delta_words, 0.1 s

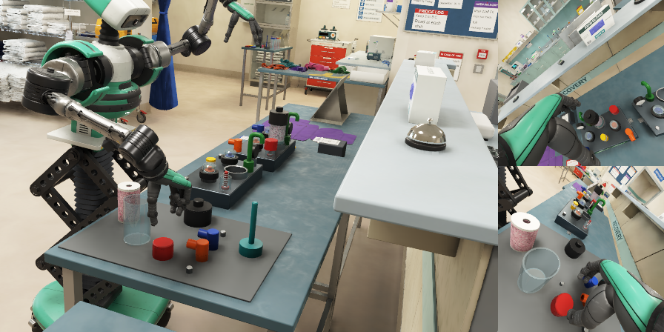R -154 473 985, 0 100 0, 52 0 85, 60, tips 15 9 124, 24 84 125, 6 84 125, -10 40 66, -22 39 59. L -15 128 1755, 0 100 0, -98 0 21, 96, tips 15 12 123, 21 -106 124, 4 -106 125, -13 -107 122, -28 -104 102. Base. Camera 575, 3 33 95, 100 -8 0

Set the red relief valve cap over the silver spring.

R left 3 down 28 near 10 ccw 1 open 1t500500500i500500500r500500500l500500499 L right 0 B500500500
